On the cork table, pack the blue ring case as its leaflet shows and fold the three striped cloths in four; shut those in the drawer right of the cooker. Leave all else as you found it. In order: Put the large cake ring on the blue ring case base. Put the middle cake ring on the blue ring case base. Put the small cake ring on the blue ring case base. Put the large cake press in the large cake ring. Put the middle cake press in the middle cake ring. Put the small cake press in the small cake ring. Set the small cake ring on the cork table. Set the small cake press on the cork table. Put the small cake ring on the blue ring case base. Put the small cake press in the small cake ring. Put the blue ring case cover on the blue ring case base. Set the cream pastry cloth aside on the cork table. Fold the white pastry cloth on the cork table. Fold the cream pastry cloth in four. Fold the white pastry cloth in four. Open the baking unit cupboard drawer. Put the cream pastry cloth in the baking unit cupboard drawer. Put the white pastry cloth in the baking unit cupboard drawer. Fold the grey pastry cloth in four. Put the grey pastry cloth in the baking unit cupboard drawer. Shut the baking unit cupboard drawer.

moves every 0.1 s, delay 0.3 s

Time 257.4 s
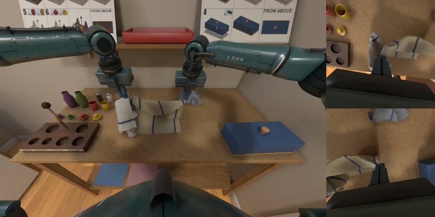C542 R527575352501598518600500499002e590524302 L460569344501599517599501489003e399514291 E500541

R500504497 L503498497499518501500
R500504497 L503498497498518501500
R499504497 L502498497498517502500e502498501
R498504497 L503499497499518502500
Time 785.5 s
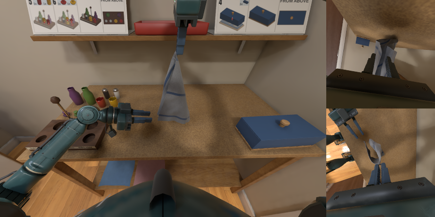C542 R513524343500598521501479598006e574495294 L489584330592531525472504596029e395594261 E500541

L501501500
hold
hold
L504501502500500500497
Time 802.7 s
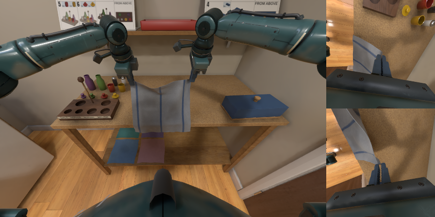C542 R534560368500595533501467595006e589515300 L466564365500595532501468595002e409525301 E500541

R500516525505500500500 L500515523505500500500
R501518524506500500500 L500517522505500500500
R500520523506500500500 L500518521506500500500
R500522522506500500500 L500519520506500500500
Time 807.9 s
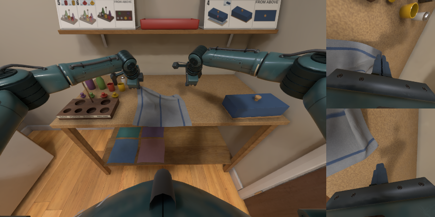C542 R535579392500585552500448585000e584526305 L466583389500585552501448585002e415535305 E500541

L499500492 B509500500
L500499490 B510500500
L500500489 B511500500
L500499488 B513500500
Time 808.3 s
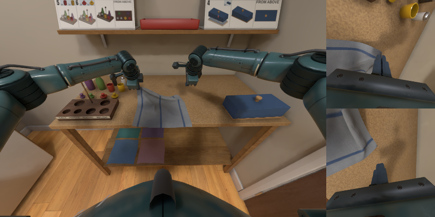C542 R535579392500585552500448585000e584526305 L466583387500585552501448585002e413535304 E500541

L500500486 B514500500
L500500485 B515500500
L500500485 B516500500
L500500485 B516500500
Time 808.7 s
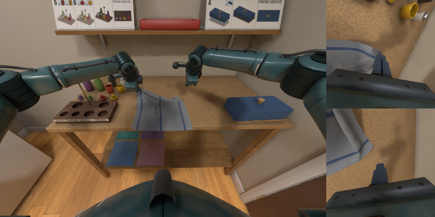C542 R535579392500585552500448585000e584526305 L466583381500585552501448585002e409534302 E500541

L500500484e492495495 B516500500
L500499484 B516500500
L500500485 B516500500
L500501486 B515500500
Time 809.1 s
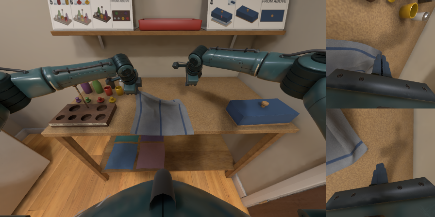C542 R535579392500585552500448585000e584526305 L466583374500585552501448585002e405534300 E500541

L500500486 B514500500
L500499487 B512500499
L500500490 B511500499
L500500491 B510500500
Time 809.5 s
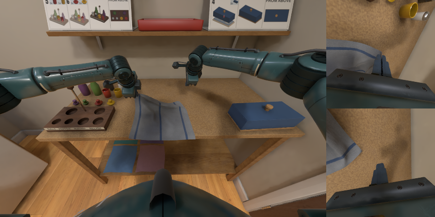C542 R535579392500585552500448585000e584526305 L466583368500585552501448585002e402533298 E500541

L500500493 B508500501
L500500495 B505500500
L500499496501500500500 B503500500
hold
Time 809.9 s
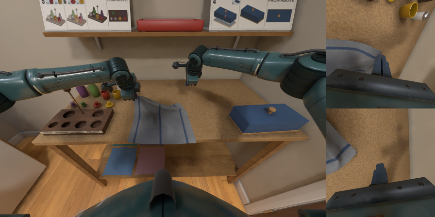C542 R535579392500585552500448585000e584526305 L466583364500585552501448585002e400533297 E500541

L500500500
hold
hold
hold
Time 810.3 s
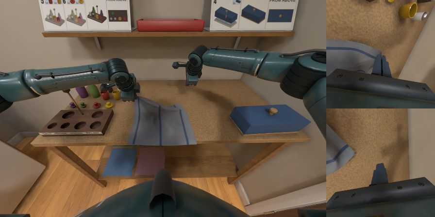C542 R535579392500585552500448585000e584526305 L466583363501585553501447585002e400533297 E500541

hold
R496507496495499500510
R493514492491498500512
R491518490489498500500
R492518490489498499508
R492517490489498499500
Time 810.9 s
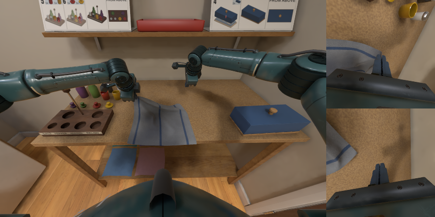C542 R534582390500588547499453588010e582527306 L466583363501585553501447585002e400533297 E500541

R491517490489498500507
R491517490489499500500
R492517490489499499506
R492517490489498499500
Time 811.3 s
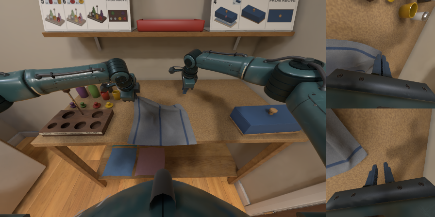C542 R530589386499595532496468595025e576531308 L466583363500585553501447585002e400533297 E500541

R492517490488498500506
R492516490488498500500
R492515490490498500500
R495509494494499500500
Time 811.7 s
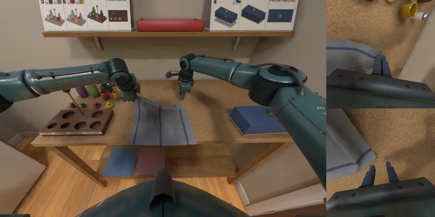C542 R527596381499599515494485599037e568536310 L466583363500585553501447585002e400533297 E500541

hold
R500500500
hold
R500501500
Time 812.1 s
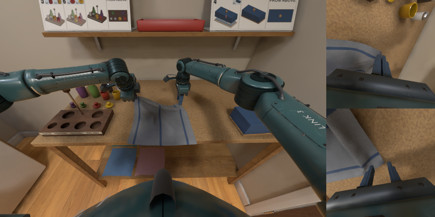C542 R525601379499600505492495600037e563539311 L466583363501585553501447585002e400533297 E500541

R500505501499498499500
R501510502498497499500
R501513502498497500500
R501513502498497500500
R501510502
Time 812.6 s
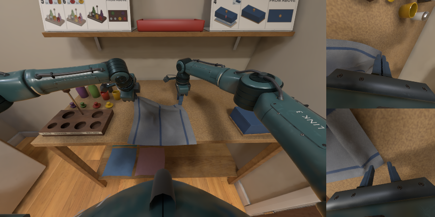C542 R525602379500600504490496599037e560541311 L466583363500585553501447585002e400533297 E500541

R500506500
R500505500
R500504500
R500504500
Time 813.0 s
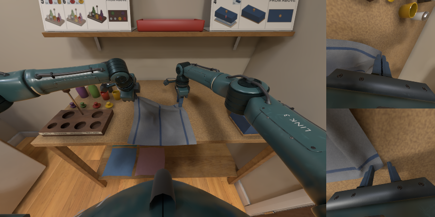C542 R525607380500600502487498599037e557544311 L466583363501585553501447585002e400533297 E500541

R500504500500499500497
hold
R501504500500500500496
R501504499
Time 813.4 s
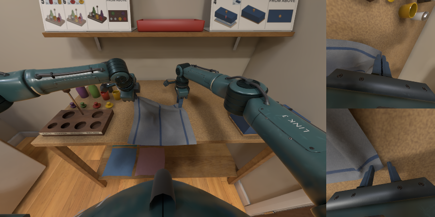C541 R525607380500600502487498599037e557544311 L466583363501585553501447585002e400533297 E500541

R501504499501500500496
hold
R501504500501500500497
R501504499
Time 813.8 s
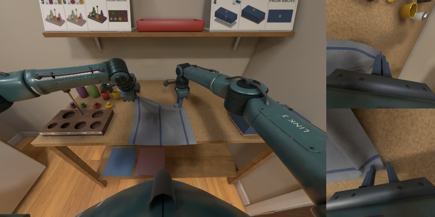C541 R525607379500600501486499599030e557544311 L466583363501585553501447585002e400533297 E500541

R501504499500500500496
R501504498
R501504499500501500497
hold
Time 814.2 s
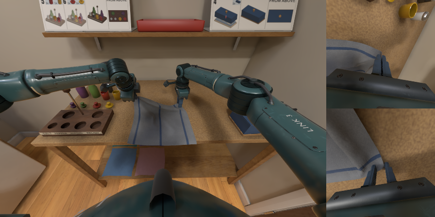C541 R525607378500600502486498599024e559544311 L466583363501585553501447585002e400533297 E500541

R501504499501500500497
R501504498
Re504498500
R501504499
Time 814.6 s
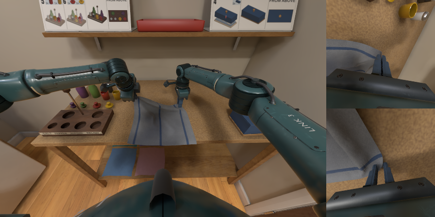C541 R525607378500600501487499599017e560543311 L466583363501585553501447585002e400533297 E500541

hold
hold
R501503499499500500493
R501502499499500500493
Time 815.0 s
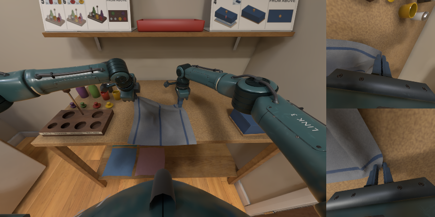C542 R526607377500600502487498599014e562542311 L466583363501585553501447585002e400533297 E500541

R500502500500500500494
hold
hold
R501502500
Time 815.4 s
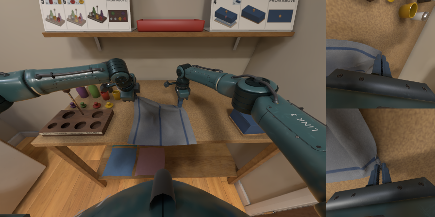C542 R525607377499600501487499599008e562543311 L466583363501585553501447585002e400533297 E500541

hold
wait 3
R502496498
R504490497
R505486496
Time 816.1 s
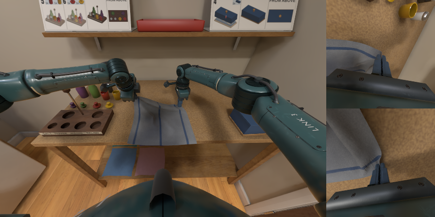C542 R525607377499600502486498599003e562543311 L466583363501585553501447585002e400533297 E500541

R504486496
R504487496
R503487496
R502492498
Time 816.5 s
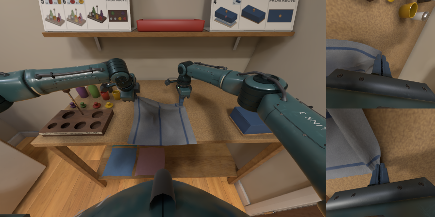C542 R527602375500600502487498599003e567540310 L466583363501585553501447585002e400533297 E500541

R501497499
hold
R500500500
hold
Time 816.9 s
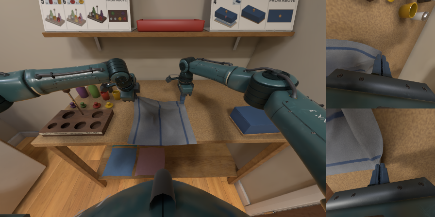C542 R528599374500600502487498599003e569538310 L466583363501585553501447585002e400533297 E500541

hold
hold
R500501499
hold
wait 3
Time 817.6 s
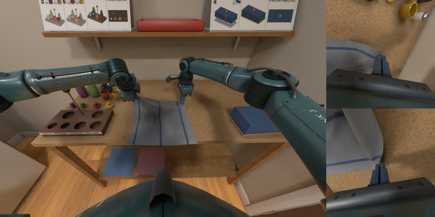C542 R528599374500600502487498599003e569538310 L466583363501585553501447585002e400533297 E500541

R501493497505503500500e515491497
R502487493509505500500e527484494
R503483490511506501500e531482492
R503484490511506501500 L500499500499500500500
R504484490511506501500 L500499499
R503485489511506500500 L500498498
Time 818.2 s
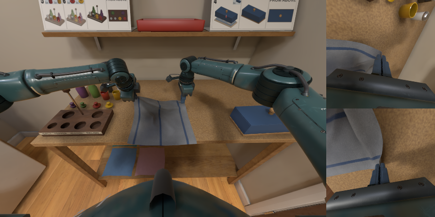C542 R529596372500599510491490599003e578532308 L466583363501585553501447585002e400533297 E500541

R503485488511504500500 L500497497
R502486486510501501500 L500496496
R502487485510500501500 L500496495
R502487484511500500500 L500495494
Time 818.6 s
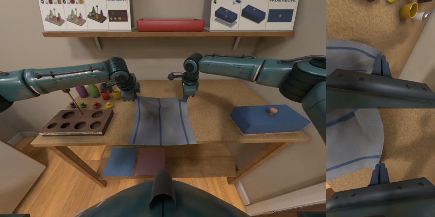C542 R530589368501596527500473596003e588527303 L466582362501586552501448586002e400533297 E500541

R502487484511500500500e515488489 L499495493
R502488485510500500500 L499496493
R501492491506500500500 L499498496
L500499499
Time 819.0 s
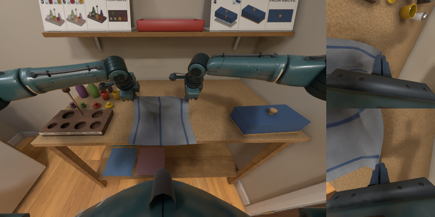C542 R531583361500591542500458591003e596523298 L466580360501586552501448586002e399532296 E500541

hold
hold
hold
hold
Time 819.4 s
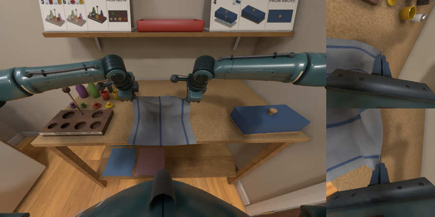C542 R531580358500587549501451587003e598521297 L465579359501586552501448586002e398532295 E500541

hold
L501501499
hold
L500500500
hold
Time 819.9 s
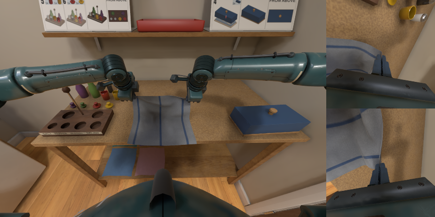C542 R531581358500588548500452588003e598521297 L466579358501586552501448586002e398532296 E500541

hold
B498500500
B489500500
B474500500
B459500500
B452500500
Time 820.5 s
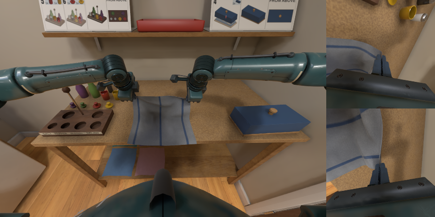C542 R531581358500588548500452588003e598521297 L466580358501586552501448586002e398532295 E500541

B454500500
B465500500
B482500500
hold
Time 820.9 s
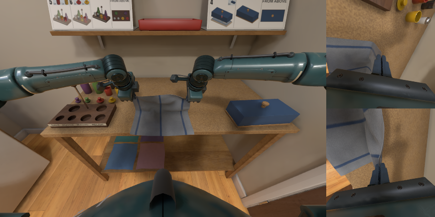C541 R531580358500587548500452587003e598521295 L466579359501586552501448586002e398532294 E500541

hold
hold
hold
hold
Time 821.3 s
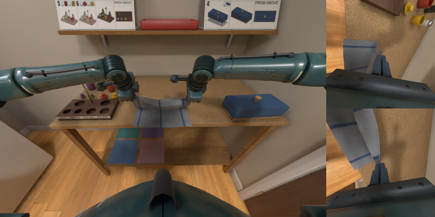C541 R531580358500587549500451587003e598521297 L466579359501585552501448585002e398532296 E500541

hold
hold
R500504496506500500500 L500504495505500500500
R500508493511500500500 L499508491510500500500
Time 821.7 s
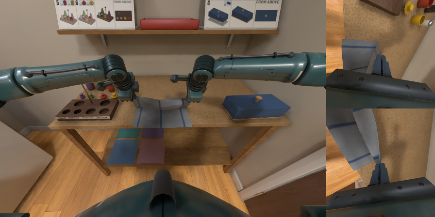C542 R531581358500588548500452588003e598521297 L466579358501586552501448586002e398532295 E500541

R501510490513500500500 L499510489512500500500
R501509490513500500500 L499510489512499500500e493514495
R500510491513500499500 L500511489512499500500e492526496
R500510491513501499500e501506502 L499511489512500500500e493540494
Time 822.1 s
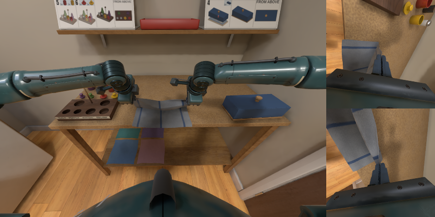C542 R531583356500582557500443582003e601523296 L465582356501581559501441581002e395534294 E500541

R499510491512500500500e501509502 L499510490511500500500e494544492
R500510491511500500500e501512502 L498511491511499500500e496541490
R501512492510500500500 L499512492511499501500e498537490
R500511492511500500500 L499511492511500501500e499535488
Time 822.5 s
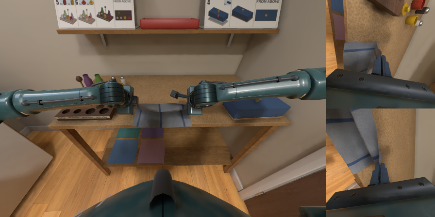C542 R532586352501571570500430571002e602525296 L466586352501571571500429571002e393544292 E500541

R499511492511500500500 L499511492510500500500e499533486
R500510492509500500500 L499511492510500500500e498529485
R500506495506500500500 Le500517491
L500502498
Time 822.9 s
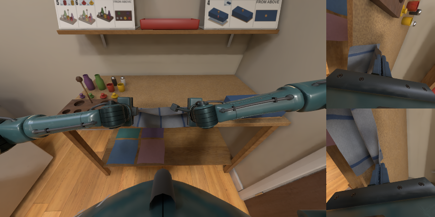C542 R532591349500559581500419559002e602531297 L465590348500559581501419559002e392560287 E500541

hold
hold
hold
hold
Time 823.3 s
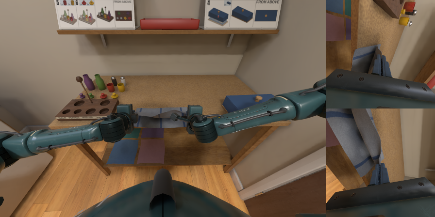C542 R531594347500551586500414551002e601535298 L465593345501552586500414552002e391568283 E500541

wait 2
R501499501
hold
R500500500 L500500500501500500500
hold
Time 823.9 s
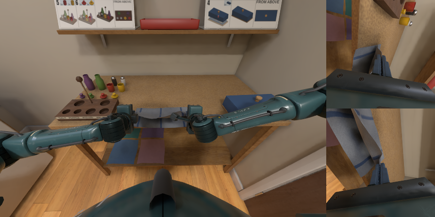C542 R531594347500551586500414551002e601535298 L465593345501552585501415552002e391568283 E500541

L500500500
hold
hold
hold
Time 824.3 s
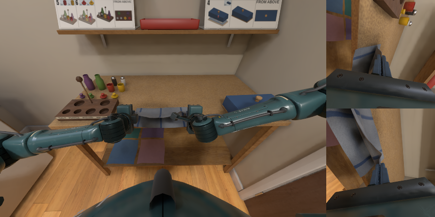C542 R531594347500551586500414551002e601535298 L465593345501551586501414551002e391568283 E500541

R500501500 L500501500
R501505497502500500500 L500506496502500500500e500509495
R502511495504500500500 L500512493504499500500e500517490
R502513494505500500500 L499514492505499500500e501520487
R502512495504500500500 L499513493505500500500e500519486
R502511496503500500500 L500511494504500500500e500516488
R502509497503500500500 L500510496503500500500e501513490
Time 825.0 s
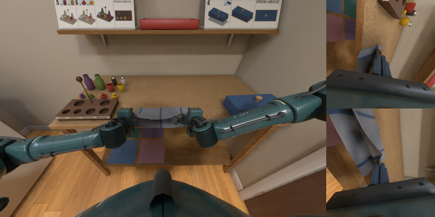C542 R532597345500547588500412547002e600539298 L465597343500548588500412548002e392574280 E500541

R501509498503500500500 L500509497503500500500e501511491
R501509499503500500500 L500508498e501510492
R501508499 L500507499502500500500e501509492
R501507498502501500500 L500507499503500500500e501508492
